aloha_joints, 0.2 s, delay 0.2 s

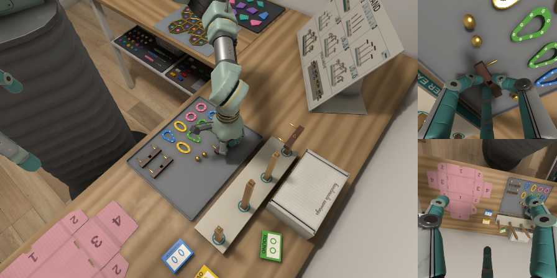R joints 106 10 -84 92 -116 122 132, 452 23 436, 0 0 -100, 0 100 0, 142, tips 0 -82 147, 71 41 147, -71 41 147. L joints 29 55 -47 91 87 -93 68, 425 409 20, 0 0 -100, -97 -24 0, 18, tips 0 18 147, 13 -9 146, -14 -9 146. Torso joints 495. Base. Camera 742 191 690, -46 23 -86, 50 87 -3
[0.498, 0.960, -0.827, 1.585, 1.512, -1.630, 1.191, 0.13, 0.000, 0.018, 0.147, 0.013, -0.009, 0.146, -0.014, -0.009, 0.146, 1.855, 0.169, -1.460, 1.598, -2.018, 2.127, 2.303, 1.00, 0.000, -0.082, 0.147, 0.071, 0.041, 0.147, -0.071, 0.041, 0.147, 0.495, 0.000, 0.000, 0.000]

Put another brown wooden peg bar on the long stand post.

[0.507, 0.973, -0.827, 1.605, 1.529, -1.647, 1.206, 0.02, 0.000, 0.007, 0.142, 0.011, -0.003, 0.144, -0.011, -0.002, 0.143, 1.855, 0.169, -1.460, 1.598, -2.018, 2.127, 2.303, 1.00, 0.000, -0.082, 0.147, 0.071, 0.041, 0.147, -0.071, 0.041, 0.147, 0.495, 0.000, 0.000, 0.000]
